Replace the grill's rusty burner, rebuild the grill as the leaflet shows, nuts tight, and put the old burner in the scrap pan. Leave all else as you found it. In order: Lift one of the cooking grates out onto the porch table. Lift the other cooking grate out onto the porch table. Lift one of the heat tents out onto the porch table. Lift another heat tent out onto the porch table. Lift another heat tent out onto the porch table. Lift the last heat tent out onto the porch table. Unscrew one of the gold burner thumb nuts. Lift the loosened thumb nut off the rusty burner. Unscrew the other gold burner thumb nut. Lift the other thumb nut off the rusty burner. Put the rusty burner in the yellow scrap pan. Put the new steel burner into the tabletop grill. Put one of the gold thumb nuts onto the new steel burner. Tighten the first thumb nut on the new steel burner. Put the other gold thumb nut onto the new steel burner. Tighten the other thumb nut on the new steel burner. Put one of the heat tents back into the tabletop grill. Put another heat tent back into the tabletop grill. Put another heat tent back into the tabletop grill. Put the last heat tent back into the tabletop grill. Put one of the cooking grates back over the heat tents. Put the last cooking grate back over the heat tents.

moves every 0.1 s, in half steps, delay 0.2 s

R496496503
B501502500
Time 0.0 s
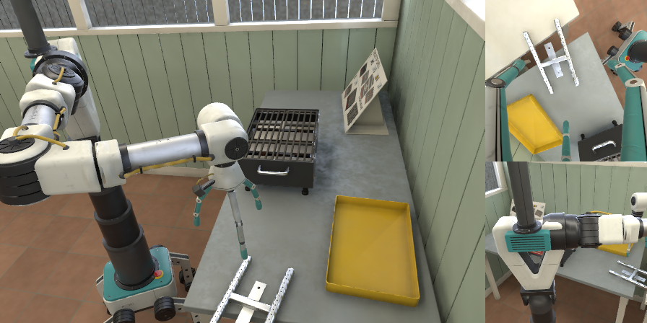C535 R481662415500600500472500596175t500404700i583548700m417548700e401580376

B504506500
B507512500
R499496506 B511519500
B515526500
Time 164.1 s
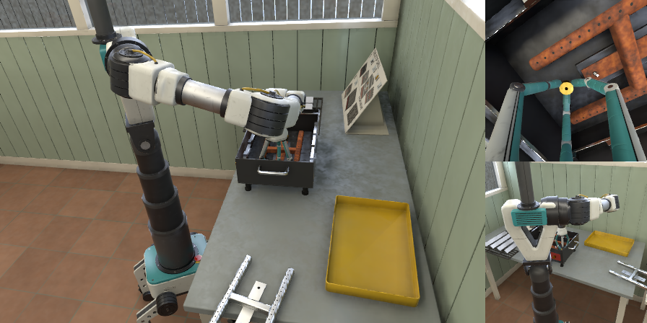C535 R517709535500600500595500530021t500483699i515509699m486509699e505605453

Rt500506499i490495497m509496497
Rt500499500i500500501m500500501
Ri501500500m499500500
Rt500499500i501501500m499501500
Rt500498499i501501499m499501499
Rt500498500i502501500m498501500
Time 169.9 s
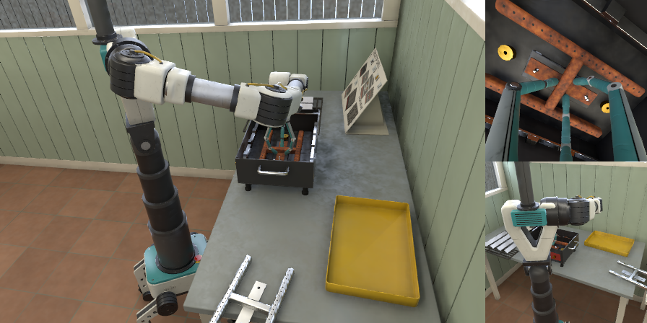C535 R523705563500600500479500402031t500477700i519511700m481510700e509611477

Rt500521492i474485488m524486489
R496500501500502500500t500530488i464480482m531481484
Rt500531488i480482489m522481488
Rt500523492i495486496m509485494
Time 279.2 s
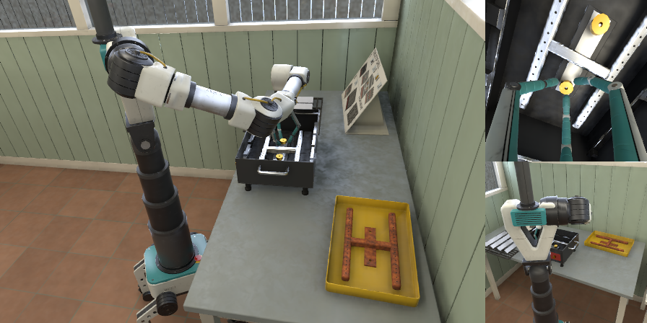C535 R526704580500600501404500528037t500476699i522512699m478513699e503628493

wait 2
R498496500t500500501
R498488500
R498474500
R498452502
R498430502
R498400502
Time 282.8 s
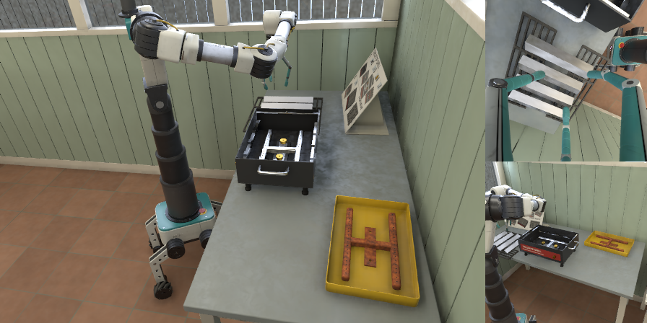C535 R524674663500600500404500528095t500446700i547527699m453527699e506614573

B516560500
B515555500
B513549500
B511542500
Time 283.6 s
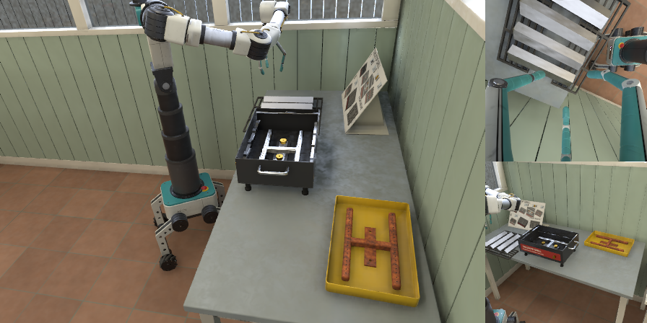C535 R522674708500600500404500528095t500446700i547527699m453527699e505614619

hold
hold
hold
hold
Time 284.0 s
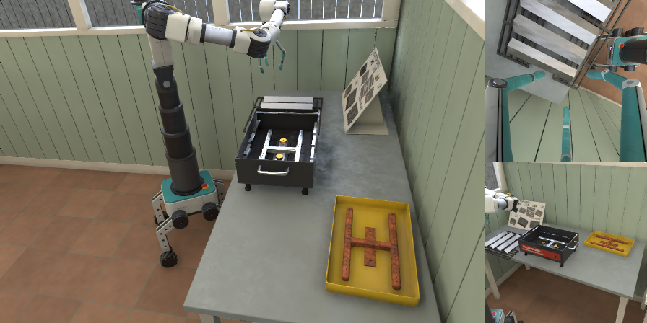C535 R522674712500600500404500528095t500446700i547527699m453527699e505614624

hold
hold
R497492496
R501486484
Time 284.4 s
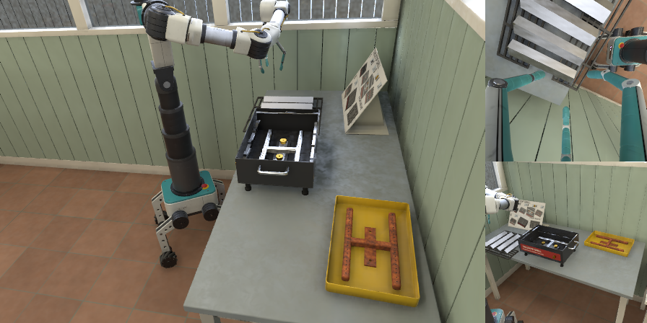C535 R522674711500600500404500528095t500446700i547527699m453527699e505614624

R507484458500494500500
R512484433500486500500
R521488399500460500500
R526492370500432500500t500502500i499499500m502499500
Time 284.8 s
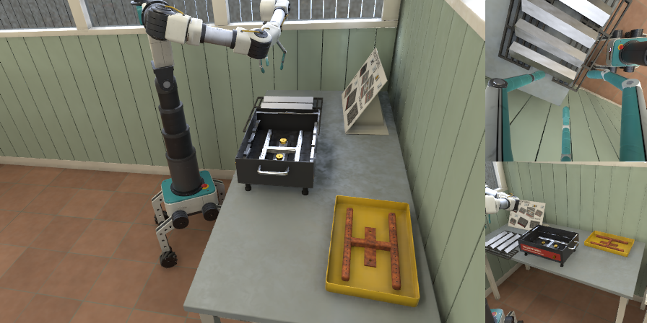C535 R523672708500600500404500527095t500446700i547527699m453527699e505614623

R531496344500402500500t500507500i491495500m509495500
R533496330500382500500t500501500i499499500m501499500
R534498323500370500500
R534500325500364500500
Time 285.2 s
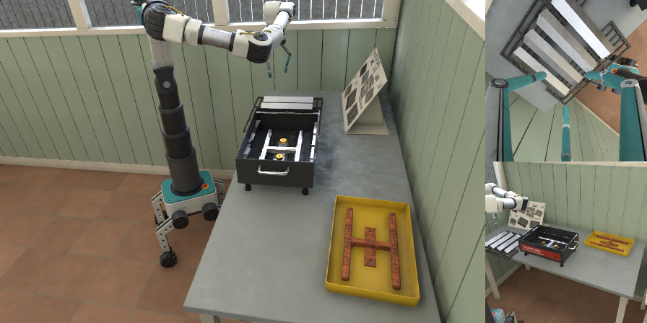C535 R528671688500600500400500491084t500450700i542524699m458524699e505612605

R531516334500366500500m499501500
R530540350500372500500
R522580382498386500500
R516614416498402500500
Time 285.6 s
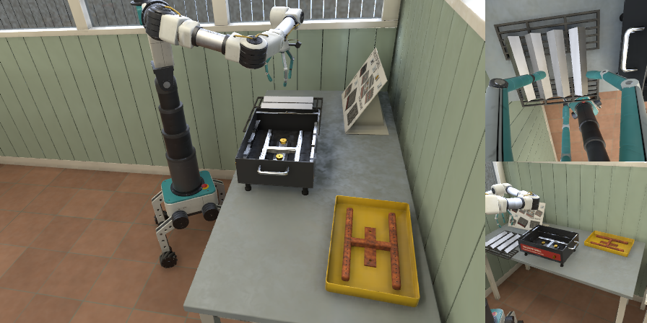C535 R533673661500600501430501429092t500447700i545526699m455526699e500608581

R508638452498430498500
R502642477500458498500
R499624492500480498500
R498596498
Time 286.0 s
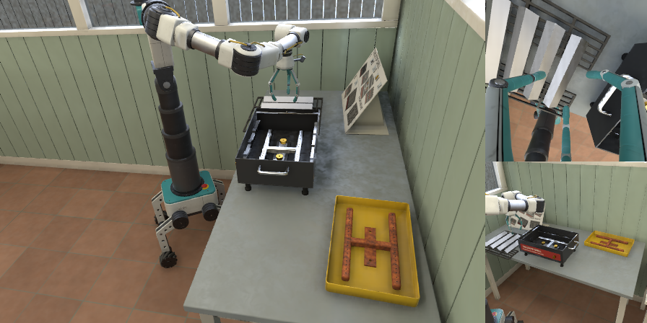C535 R536690648500600500473500404092t500447700i545526699m455526699e493610570

R498560500
hold
hold
hold
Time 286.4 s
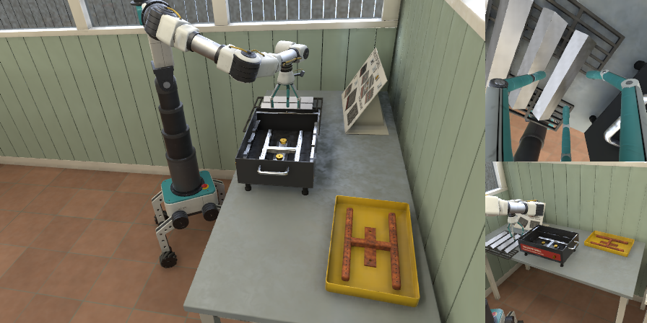C535 R536705647500600500478500402092t500447700i545526699m455526699e492616571

hold
hold
R482508501
R466522502
R458544503
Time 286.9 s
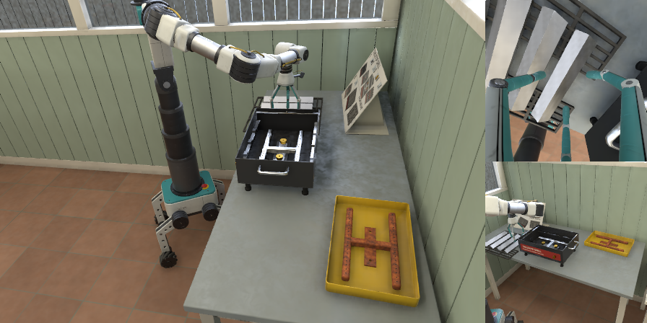C535 R536706647500600500478500402092t500447700i545526699m455526699e491617571

R462558503500498500500
R472564503
R484560503
R492548501500500500500
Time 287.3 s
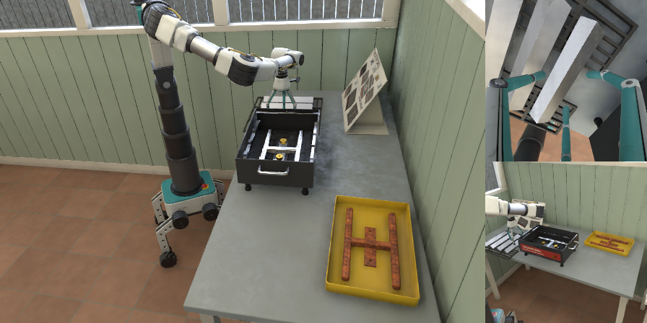C535 R531712647500600500478500402092t500447700i545526699m455526699e490619570

R496536501
R498522500
hold
hold
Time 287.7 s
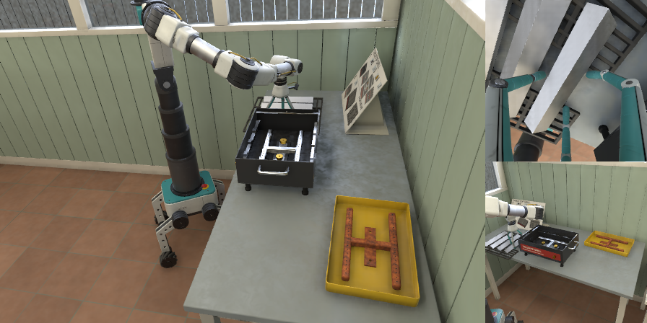C535 R530720647500600500479500402092t500447700i545526699m455526699e489623572

Rt500502500i497499500m503499500
Rt500508500i493496500m507496500
Rt500512500i489494500m510494500
Rt500501500i498499500m501499500
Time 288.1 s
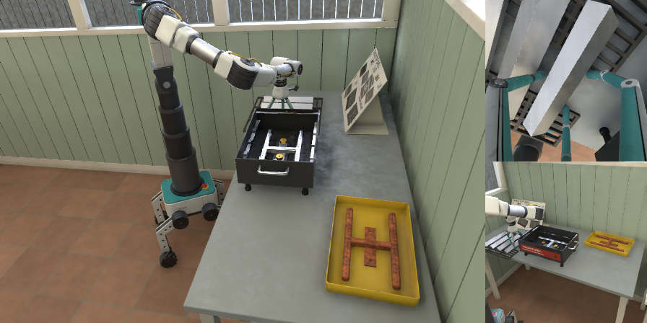C535 R530721647500600500479500402088t500449700i544525699m456525699e489623572

Rt500504499i495496499m505496499
Rt500511498i488491498m513491498
Rt500517497i482488496m519487496
Rt500517497i486488497m514488497
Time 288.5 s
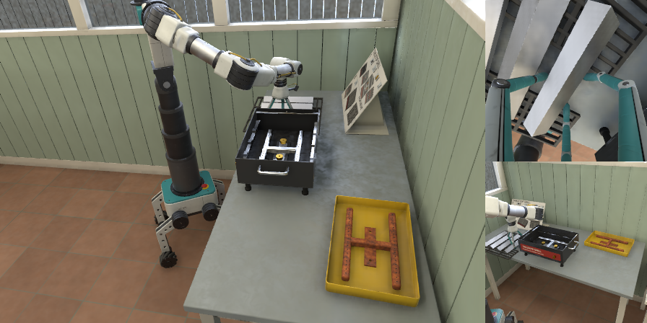C535 R530721647500600500479500402076t500453700i537522699m463523699e489623572

Rt500523496i487485497m512485497
Rt500522497i491485498m510485498
Rt500521497i491484497m509484497
Ri492483497m508483497
hold
Ri493483497m507483497
hold
Ri494483497m506483497
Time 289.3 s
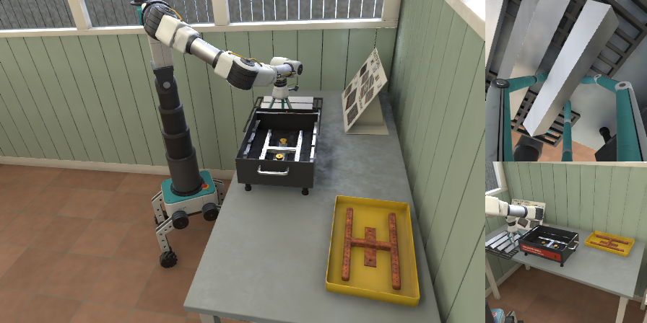C535 R530721647500600500479500402066t500453699i530520698m470520698e489624572

hold
Ri495483498m505483498
R498482500
R498462500
R498432502
R498404502
R498370500
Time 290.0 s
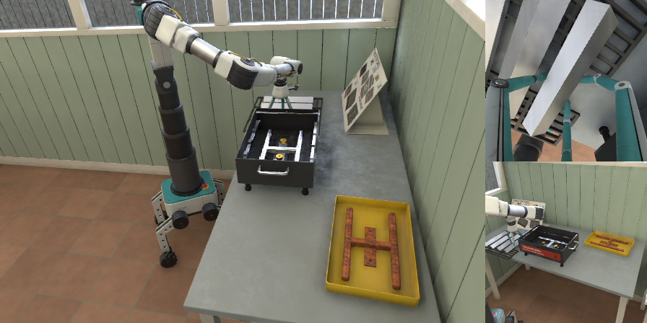C535 R530720647500600500479500402066t500452699i530519699m470520699e489623572

R498344500
R497326492
R493322483
R488340455
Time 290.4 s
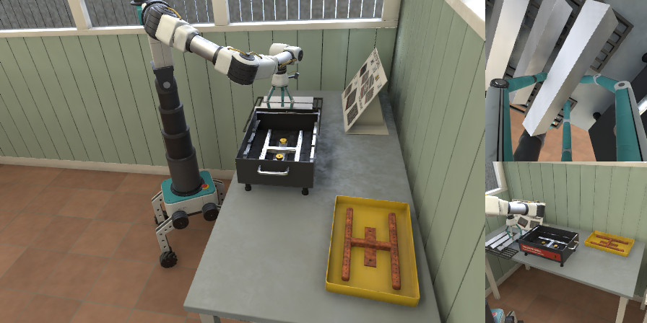C535 R530703647501600500479501402066t500452699i530519699m470519699e490616568

R485366426498500502500
R480408386496500503500
R476442356
R473470334494500501500
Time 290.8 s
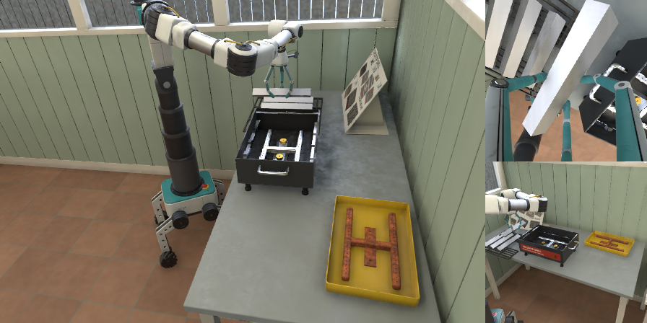C535 R529678642501600500479501402066t500452699i530519699m470519699e489606562

R471486324
R470494320494500501500
R470496322
R472494322494500503500
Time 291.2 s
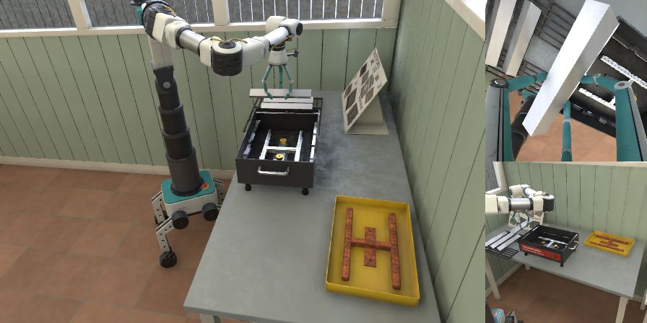C535 R526671618500600498479498402066t500452699i530519699m470519699e476599546

R472494322
R470494320494500501500
R470496320494502501500
R470496320
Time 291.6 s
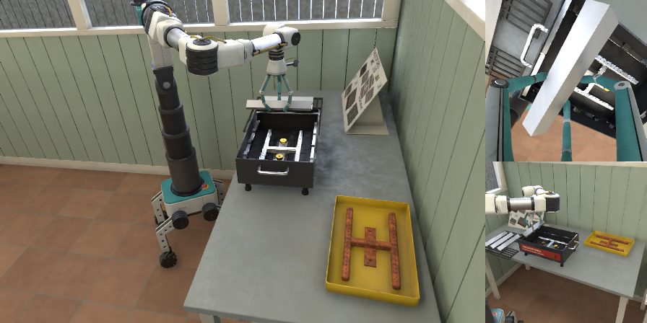C535 R522671590499600496479496402066t500452699i530519699m470519699e458591532

R472496320494500501500e407448470
R472496320e410456475
R471500324496500499500
R472512344
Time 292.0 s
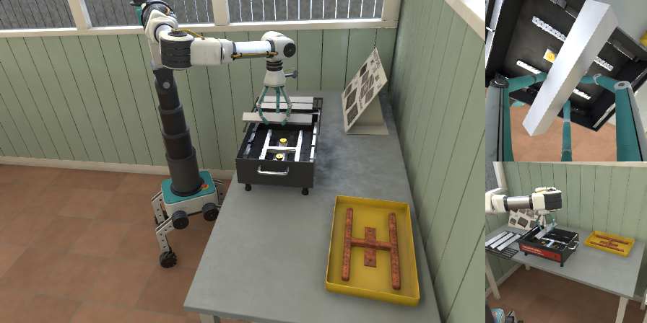C535 R518672562498600494478494403066t500452699i530519699m470519699e442582525

R477526370
R485540413
R491546449
R492536479498500500500
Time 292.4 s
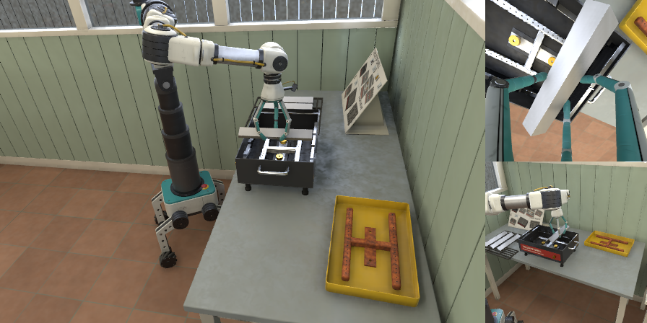C535 R514673536498600493478493403066t500452699i530519699m470519699e431577523

R495520495
hold
hold
hold
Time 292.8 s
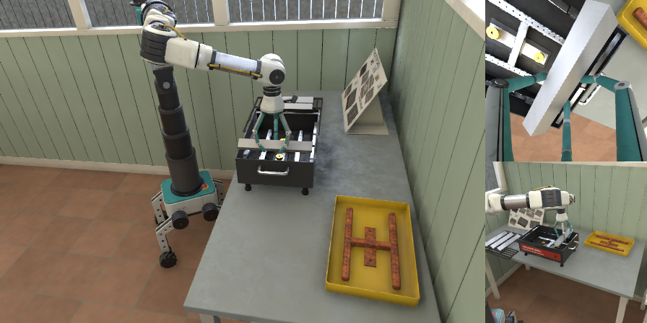C535 R513680530498600492478492403066t500452699i530519699m470519699e431576523

hold
R502510498
R503526495
R503548493
R501562496
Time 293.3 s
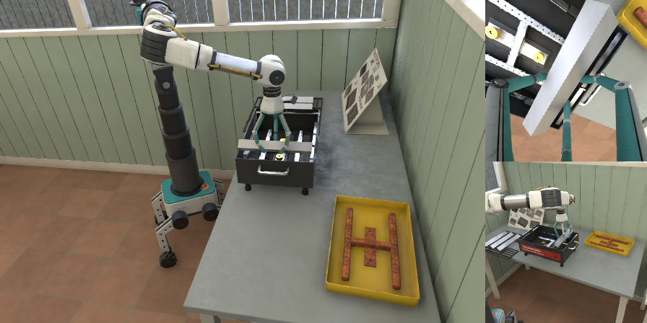C535 R513681530498600492478492403066t500452699i530519699m470519699e431577523

R500564500
R498554502
R498540502
R496530503
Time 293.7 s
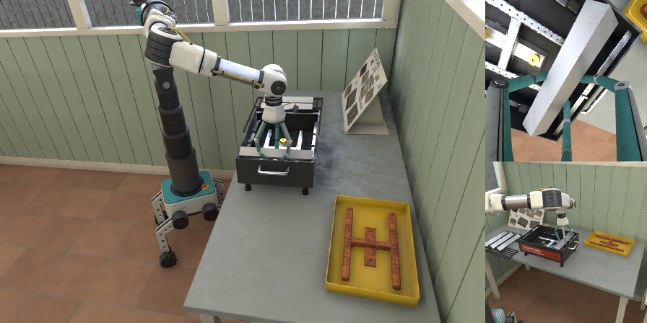C535 R514689529498600492478492403066t500452699i530519699m470519699e435579524

R496518503
hold
hold
hold
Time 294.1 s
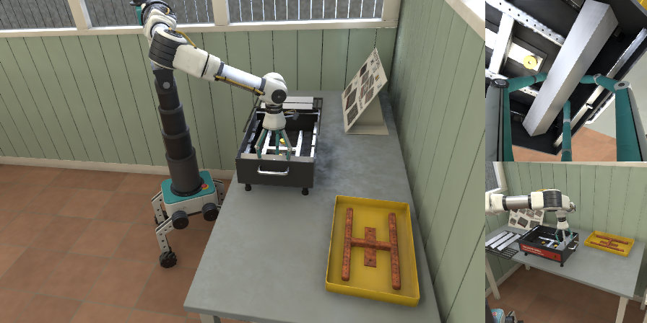C535 R514696529498600492478492403066t500452699i530519699m470519699e437580524

R498500502t500517498i495491498m506491498
R499500504498500500500t500506500i499496500m501496500
R499500504496500501500t500499500i501500500m499500500
R499500504494500501500t500498500
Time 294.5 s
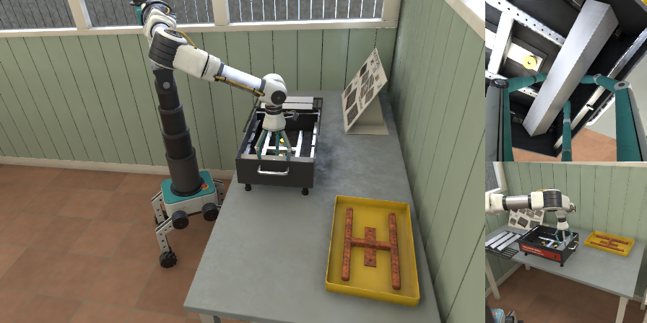C535 R514696529498600492478492403067t500452699i530520699m470520699e437580524

R499502506494500501500t500498500i502500500m498500500
R499500506494500501500t500498500i503500500m497500500
R497500507494500501500t500495500i507503500m493503500
R497500507t500496500i513505500m487505500
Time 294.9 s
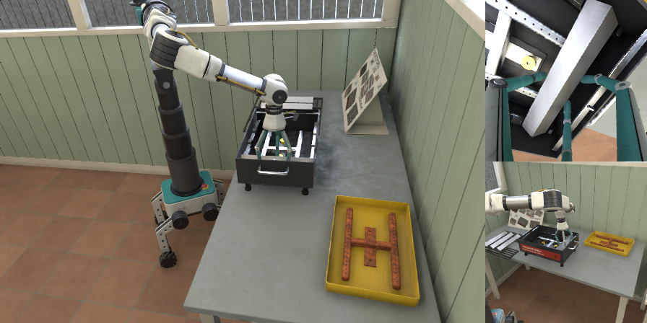C535 R514697529498599489478489403071t500449699i531521699m468521699e438581524

R497500507496500501500t500499500i513505500m487504500
R499496504t500503500i506502500m494501500
R498484502t500504500i500499500m500499500
R498470500t500504500
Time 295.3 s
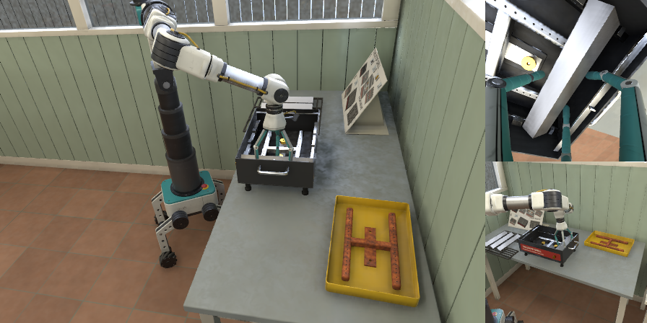C535 R514697529497599487478487403092t500446699i545526699m455526699e439582525

R498446500
R496424503
R496402503
R497390509t500497500i502501500m499501500e468486493
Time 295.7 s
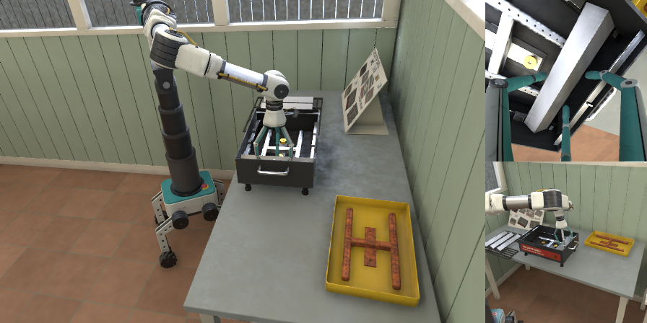C535 R515693529497599487478486403088t500450699i544525699m456525699e438581524

R503396530
R509412559i501501500
R518440602
R527462639502500502500
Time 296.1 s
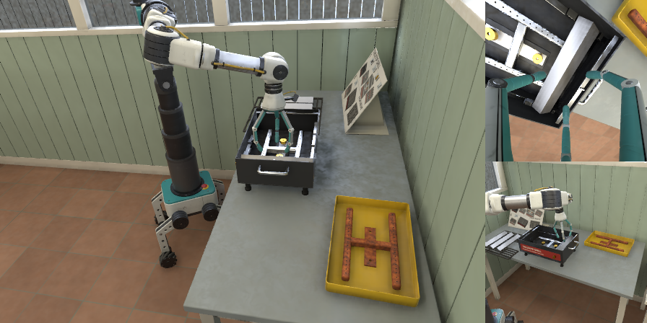C535 R515677531498599487478487403091t500448699i545526699m455526699e433578523

R532480667
R534490679504500499500
R535496683506500499500
R533496683506500499500
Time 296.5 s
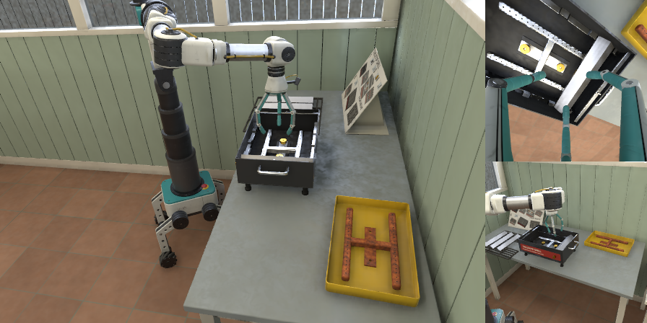C535 R519671552497599488478487403091t500448699i545526699m455526699e439581525

R533496683506500499500
R533496685506500499500e610550560
R533496685506500499500
R535496685506500497500
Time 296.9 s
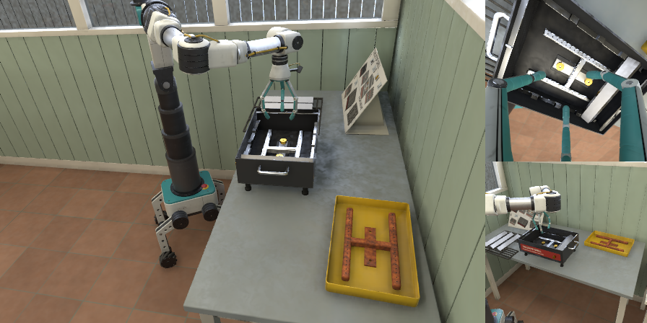C535 R525671580498600491478490403091t500447699i545526699m455526699e455589531

R533496685506500497500
R533496685508500497500
R533498685
R533498685508500499500
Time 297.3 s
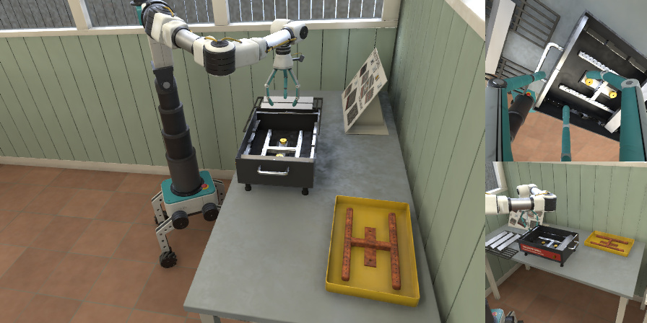C535 R530671608498600493478493403091t500447699i545526699m455526699e473597543

R533498685
R533500683506500499500
R531514673506500497500
R528536659506500497500
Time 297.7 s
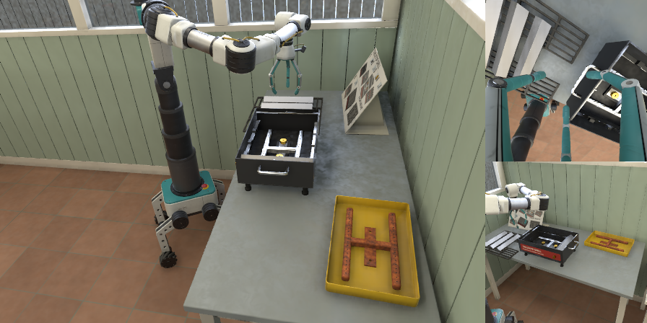C535 R536671637499600497478497403091t500447699i545526699m455526699e489603561

R520576626
R514612591504500497500
R505638552
R501644526
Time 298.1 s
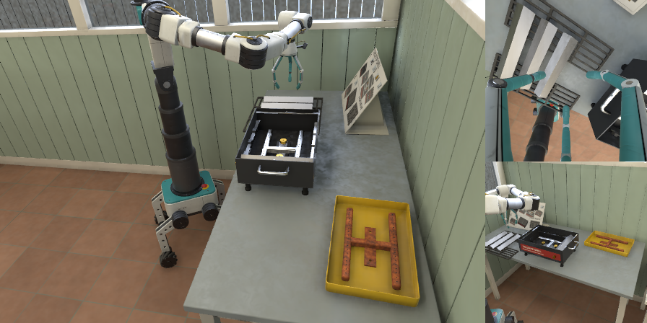C535 R541678661499600499478499402091t500447699i545526699m455526699e499608581

R497626509
R498600502
R496562501
hold
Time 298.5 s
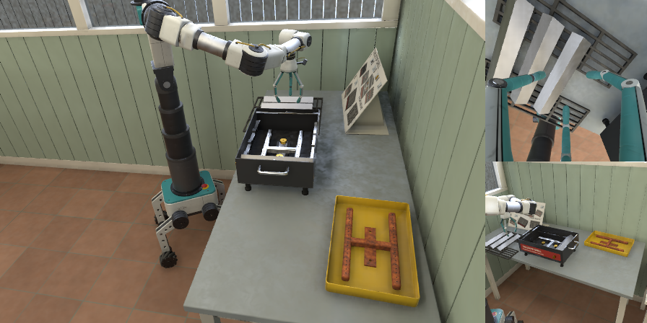C535 R542700665499600499478499402091t500447699i545526699m455526699e499617588

hold
hold
hold
hold
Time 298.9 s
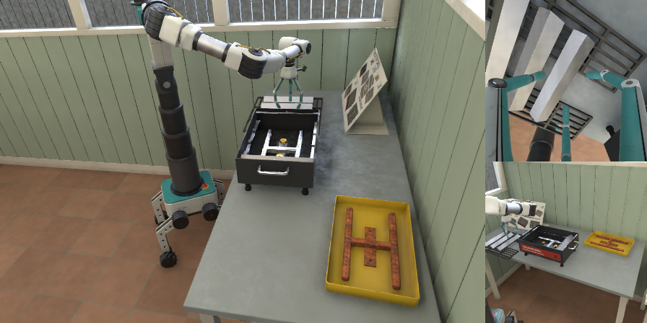C535 R541705665500600500478500402091t500447699i545526699m455526699e498621589

R483508505
R469522508
R461544509
R465560508
R475564507
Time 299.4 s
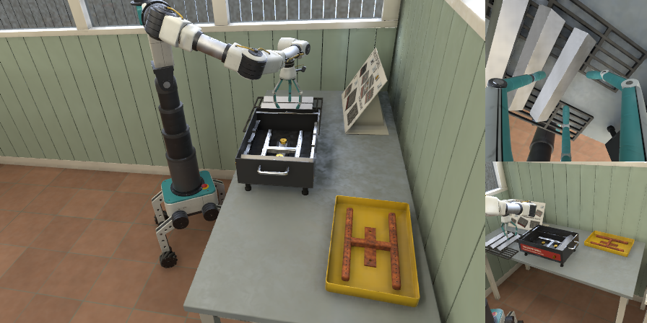C535 R540707666500600500478500402091t500447699i545526699m455526699e498621588

R487560504
R492548503
R496538503
hold
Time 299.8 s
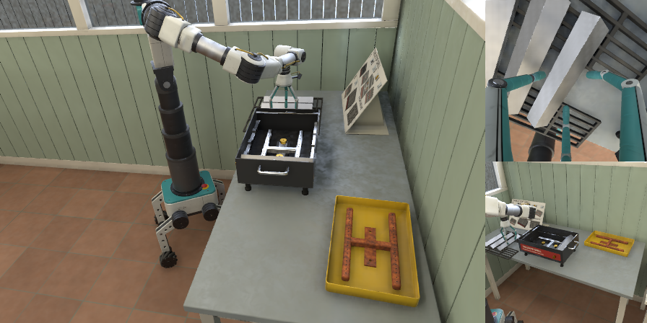C535 R536716667500600500478500402091t500447699i545526699m455526699e496626589

R496512503
hold
Rt500503500i498499500m503499500
R498498500t500509500i493496500m507496500
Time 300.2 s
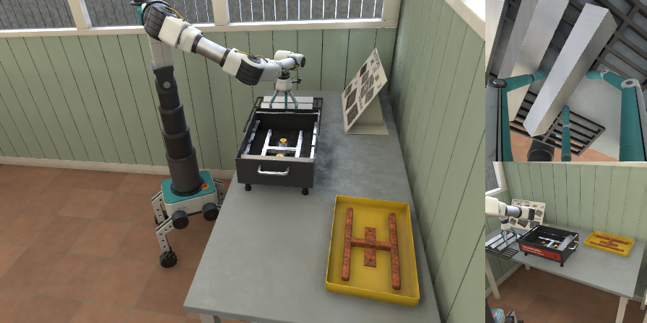C535 R536721667500600500478500402091t500447699i545526699m455526699e495628590

Rt500512500i490494500m511494500
Rt500502500i498499500m502498500
Rt500506499i493495499m507494499
Rt500513498i486490497m514490497
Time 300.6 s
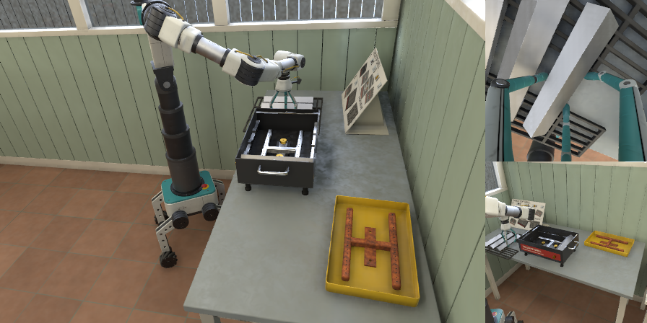C535 R536721667500600500478500402079t500454699i539523699m461523699e495628590

Rt500517498i482488497m518488497
Rt500522497i484486497m517486497
Rt500524496i489486497m511485497
Rt500521497i492485497m508484497
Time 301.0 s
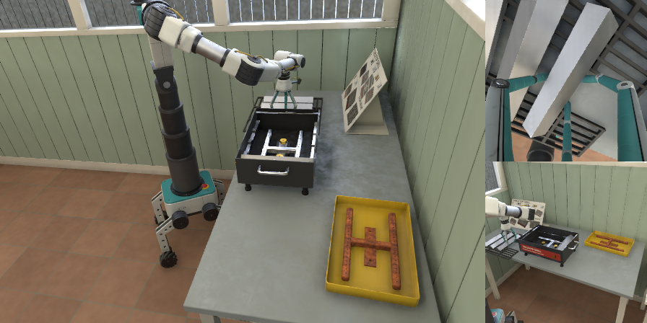C535 R536721667500600500478500402068t500454699i531522698m470522698e495628590

Ri493484497m507483497
hold
Ri494483497m506483497
hold
Ri495483498m504483498
hold
Ri497483498m503483498
R498494500
R498482500
R498464500
